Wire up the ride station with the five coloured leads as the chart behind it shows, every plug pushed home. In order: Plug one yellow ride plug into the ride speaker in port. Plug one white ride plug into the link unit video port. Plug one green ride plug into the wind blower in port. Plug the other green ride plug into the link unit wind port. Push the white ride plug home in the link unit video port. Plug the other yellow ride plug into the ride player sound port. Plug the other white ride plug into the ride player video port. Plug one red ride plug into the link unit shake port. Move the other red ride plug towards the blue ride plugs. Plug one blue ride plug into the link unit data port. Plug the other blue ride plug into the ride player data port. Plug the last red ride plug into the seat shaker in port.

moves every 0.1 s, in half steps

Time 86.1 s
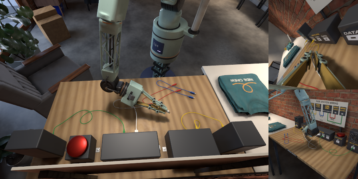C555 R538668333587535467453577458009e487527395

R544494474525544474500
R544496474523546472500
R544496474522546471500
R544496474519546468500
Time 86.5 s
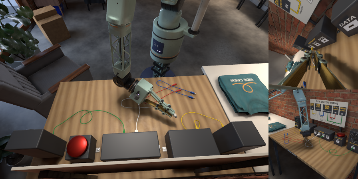C555 R547667328579527445460591488009e492527392

R544496474516546465500
R542504474513546465500
R539514474509544466500
R533532471506538469500
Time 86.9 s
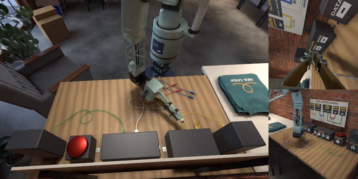C555 R556667323563518425482598509009e502534383

R526546469505532473500
R516544476502524482500
R510532485500518489500
R506516494
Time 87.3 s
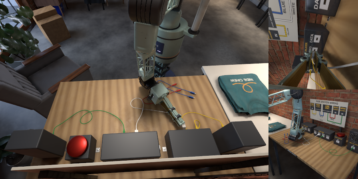C555 R560675318551512415498599513009e511548374

R503508497
R500502500500500500500
hold
hold
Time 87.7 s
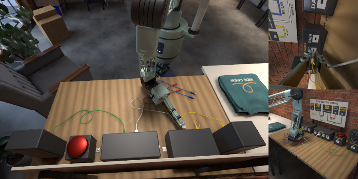C555 R560676317550512414499599513009e512550373

R503502492
R506506480497500500500
R506508472494500500500
R502506468492502500500
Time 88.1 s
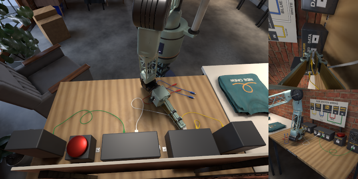C555 R561678314550510414499599511009e513552372

R501502469
R501500466
R501500469
hold
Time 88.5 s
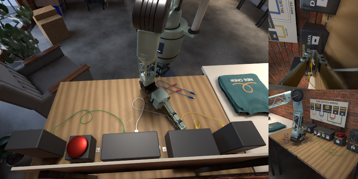C555 R561678312552508415499600509009e513554371

hold
R500500489
R501500501
R501500504
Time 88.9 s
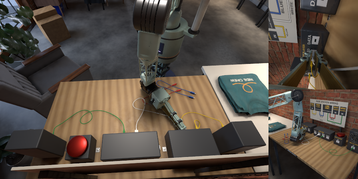C555 R561678312550508414499600509009e514554371

hold
hold
R499500501500498500513
R499500499
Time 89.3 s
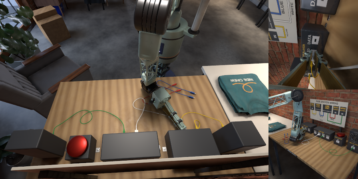C555 R562678312550508414499600509009e514554371

hold
hold
hold
hold
hold
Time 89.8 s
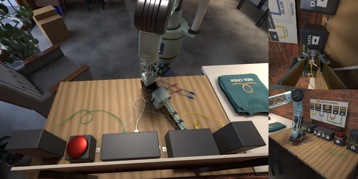C555 R561678312549508413499600509023e515554371

hold
R491498503503500500500
R483494505507498502500
R474482511514498506500
R470470518517496512500
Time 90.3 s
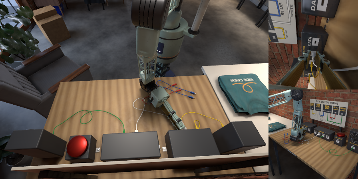C555 R558677313550513414498599513023e512548373

R475460529514486520500
R484460535509474527500
R495468538504462530500
R502478540498454530500
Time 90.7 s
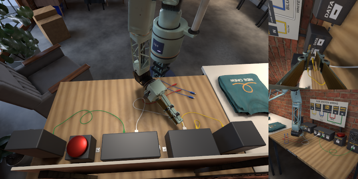C555 R555668320558526423479596517023e505528384

R506488541494450528500
R508490543491448525500
R509494544490446527500
R510498545490446527500
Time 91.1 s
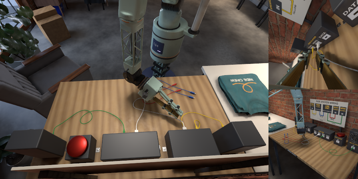C555 R556667329576535445457591499023e501520391

R514498550487446527500
R514502550485448525500
R514502550482448525500
R514502550481448524500
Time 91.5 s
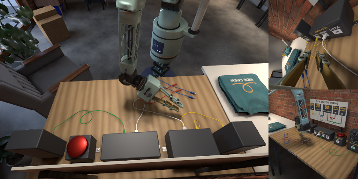C555 R559666339584545469447580471023e503515393

R514502550481448524500
R513500548480448522500
R514500550478448521500
R516504548477450519500
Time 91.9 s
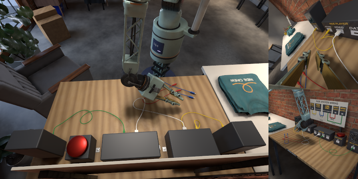C555 R561667349583555492452565441023e509510394

R516502548476452518500
R514500550474452516500
R514502550473452515500
R513502548473452515500
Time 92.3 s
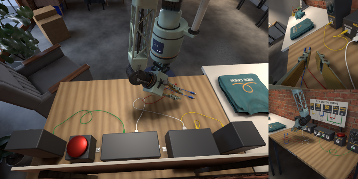C555 R564667360577564506469545416023e516503395

R514502550473454512500
R514506550471454511500
R514512550469454508500
R514518550469454505500
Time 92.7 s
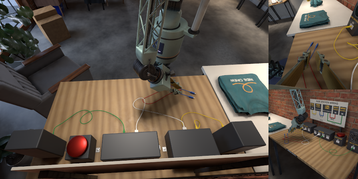C555 R567669370568572514496523403023e523497397

R514522550469456502500
R512522544473460501500
R508516534479470501500
R507512521487482501500
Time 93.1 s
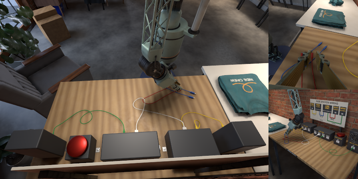C555 R569673379563575517523502403023e526496397

R503504511494492500500
hold
hold
hold
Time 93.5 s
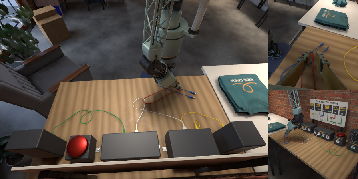C555 R569673381563576517527500404023e527496397

R504512499501498499496
R508524500503498494500
R508540500503498492500
R507544502503498492500
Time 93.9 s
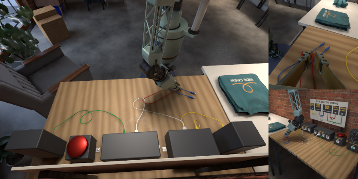C555 R571678381565573519528500404019e525502393

R504536499500500494500
R503522500
hold
R500502500
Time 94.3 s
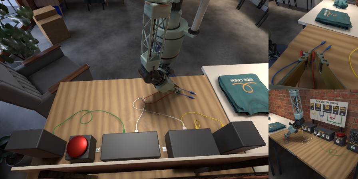C555 R571683381567571520528500404019e523508389

hold
R500502500500500500481
hold
R500500500
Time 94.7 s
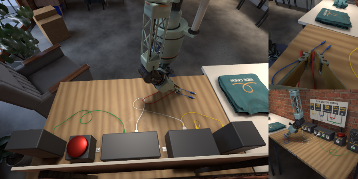C555 R571683381567572520528500404016e523508389

hold
hold
hold
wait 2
R501488499
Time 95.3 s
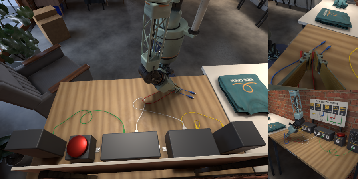C555 R571683381567572520528500404010e523508389

R503472500500502500500
R506444500499510501500
R509418497500518500500
R509394497500526500500
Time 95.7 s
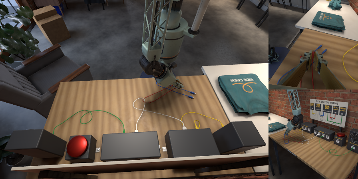C555 R573670380567573513519500402010e525497396

R506386494501534499500
R496386490502538496500
R479398481502540496500
R448424466500540494500
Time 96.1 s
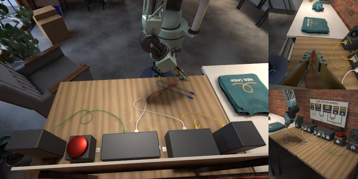C555 R570647377568573494491500400010e528476416

R418448454499540496500
R394470441499540496500
R385482438500540497500
R383498435500542500500
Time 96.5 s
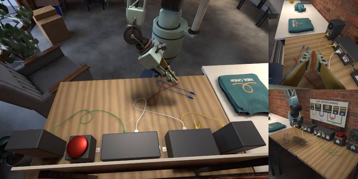C555 R549641366565571475463501407010e517472426

R381512434499544501500
R383524432497544503500
R381530431497544503500
R381532431498544504500
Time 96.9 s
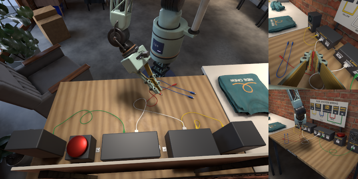C555 R524646352556571457438502422010e506477427

R381532431498546504500
R381530431498546504500
R381532431498546504500
R380532430498546504500
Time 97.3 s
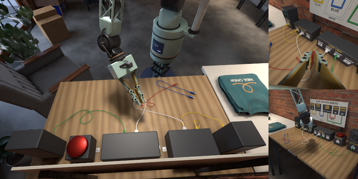C555 R500652337541572443417502444010e497483425

R381532431498546504500
R381532431498546504500
R383532432498544507500
R394536435498542507500
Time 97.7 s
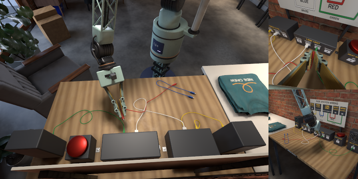C555 R476659323522572434405502470010e491491421

R411542442498540504500
R436552451498534504500
R460558461498528504500
R479548473498522504500
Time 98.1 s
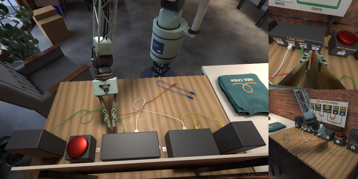C555 R464669314508572431400502491010e488501414

R490534481498514504500
R497518491
hold
hold
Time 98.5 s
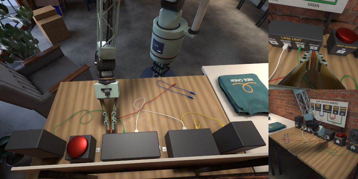C555 R463672312504572430400500495010e489504410

hold
hold
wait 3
R500500489500498500500
R500500477500496500500
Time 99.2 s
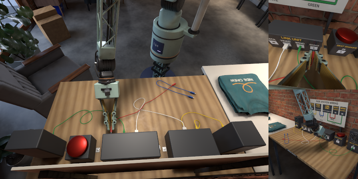C555 R463672311504572430400500494010e489504410

R502502470501496501500
R501500469500498500500
R501498469
R502498470
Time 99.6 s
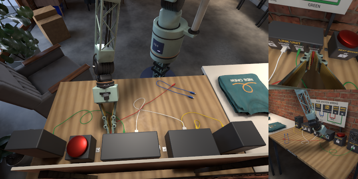C555 R463673306506573432400501492010e490506408

R502498476
hold
hold
R500500492
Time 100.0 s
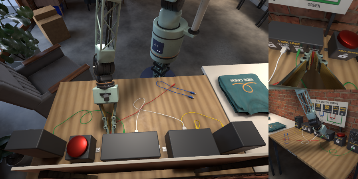C555 R463672306505574433400500493010e490506407

R499500501494498500500
R498500504
hold
hold
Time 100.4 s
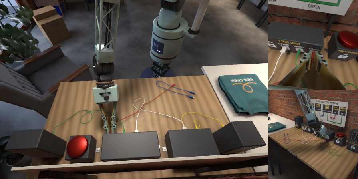C555 R463672306506572431400501492010e489506408

R503500500500500500513
R501500499500500500500
hold
hold
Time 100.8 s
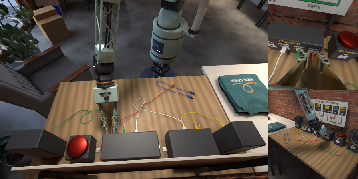C555 R463672306506572431400500492023e489506408

hold
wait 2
R501490504
R503478511500498500500
R511462529500488500500
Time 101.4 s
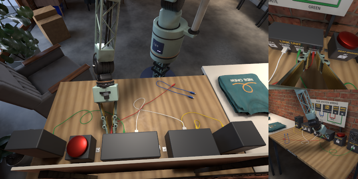C555 R464670307506572431400500491023e490504409

R523454544500474500500
R544458560500460500500
R564468569501448499500
R582488574503442497500
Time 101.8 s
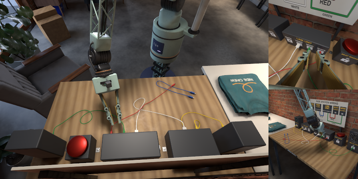C555 R472662318522572434406498467023e488497417

R592500576503438497500
R597508576503438497500
R597510576503438497500
R597508576503438497500
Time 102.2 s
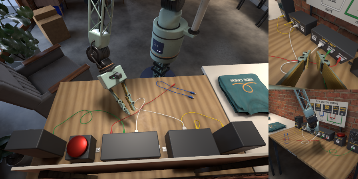C555 R491662334545573449427498432023e487495419

R599510574504436499500
R599510577504436499500
R599510577504438499500
R597510576503438497500
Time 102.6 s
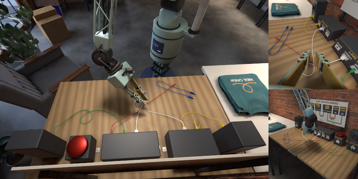C555 R511664350561574473461498408023e491496415

R599508574504438499500
R597510576504438499500
R597508576504438499500
R596508574504438499500
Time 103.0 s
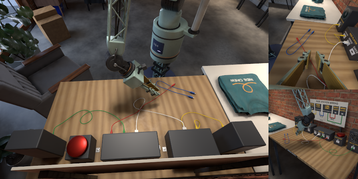C555 R531665365567574501503498400023e502496408

R596508574503438500500
R595512576503440500500
R590518571503442500500
R582526565503446500500
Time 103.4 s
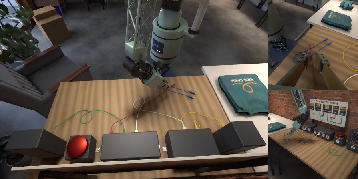C555 R551668381560575527543499410023e518496400

R572530558503452500500
R554526542503464500500
R536520526503478500500
R515510513501490499500
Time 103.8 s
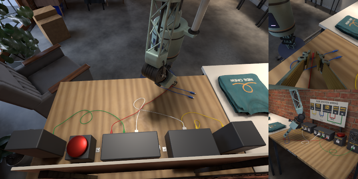C555 R562673390550575543565500424023e531499393

R504504504500496500500
hold
hold
R508510506500504500500
